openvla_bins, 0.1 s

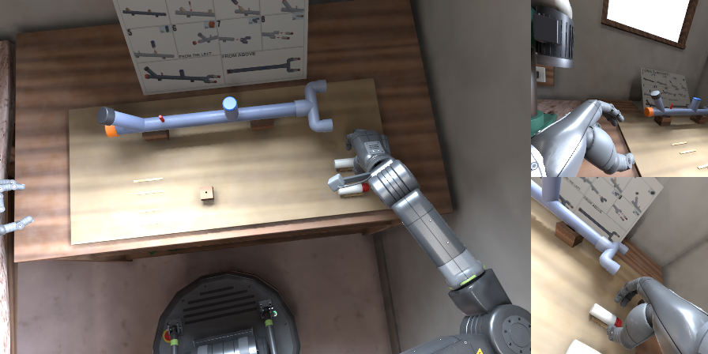R 209 -46 990, -1 21 98, -11 -97 21, 40, tips 15 19 124, 24 74 125, 6 74 125, -10 40 66, -22 39 60. L -528 58 914, 73 -23 64, 19 97 14, 57, tips 15 -11 124, 24 -83 126, 7 -83 125, -10 -40 66, -21 -39 59. Base. Camera 1019, 1 -21 -98

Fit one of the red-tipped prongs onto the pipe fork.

128 129 134 128 128 128 107 128 128 128 128 128 128 128 128 128 128 128 128 128 128 128 128 128 128 128 128 128 153 128 128 128 128 128 128 128 128 128 128 128 128 128 128 128 128 128 128
